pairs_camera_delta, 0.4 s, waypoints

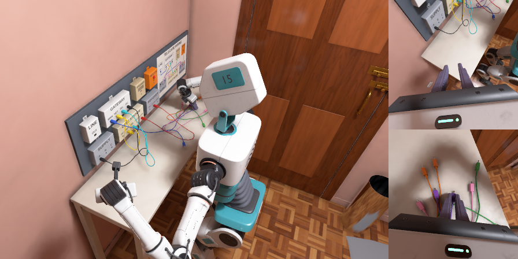R 7 -152 1839, 32 45 84, 67 52 -53, 12. L -287 243 1037, -19 23 95, 97 -12 23, 31. Base. Camera 1117, 6 -75 -66

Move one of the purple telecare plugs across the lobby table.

R: position x=+1 y=-8 z=-7 grip=-12 | L: position x=-1 y=-1 z=+0 | base forward=+0 left=+0 turn_left=+0.0
